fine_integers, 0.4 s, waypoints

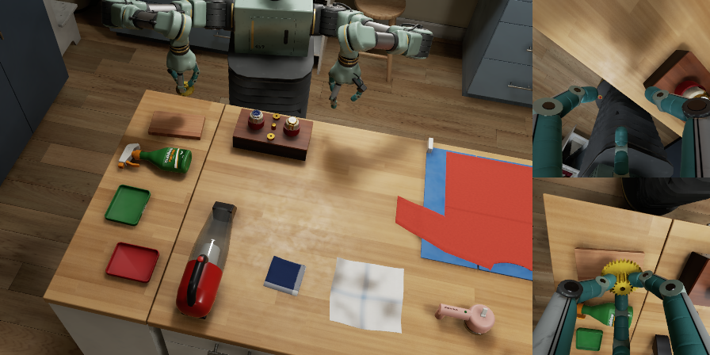R 383 -278 161, 0 0 -100, 50 87 0, 16, tips 0 -15 146, 16 9 146, -13 8 145. L 419 231 185, 0 0 -100, 87 -50 0, 67, tips 0 42 146, 36 -20 146, -36 -21 146. Base. Camera 1685 8 1439, -59 0 -80, -5 100 3
38289,-27792,16051,8094,30350,42,1650,0,-1530,14579,1571,863,14614,-1335,793,14544,41899,23085,18508,27168,15742,6,6748,0,4212,14646,3608,-2048,14600,-3621,-2050,14600,0,0,0

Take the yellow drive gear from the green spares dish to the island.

38384,-27787,16005,8178,30280,72,217,200,263,13577,-885,-675,12834,539,-129,13478,41992,23083,18462,27156,15777,-30,6788,0,4149,14614,3641,-2061,14605,-3653,-2059,14605,1184,6604,-1598
